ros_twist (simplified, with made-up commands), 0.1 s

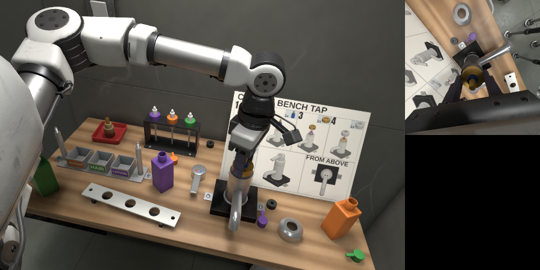R 613 -296 139, 0 0 -100, -95 32 0, 46. Base. Camera 169 -269 557, 77 13 -62, 22 -97 8

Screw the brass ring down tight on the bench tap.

twist: {linear: {x: -0.004, y: 0.002, z: 0.000}, angular: {x: 0.00, y: 0.00, z: -1.94}}
gripper: {position: 0.036}
cmd_vel: {linear: {x: 0.000, y: 0.000}, angular: {z: 0.00}}
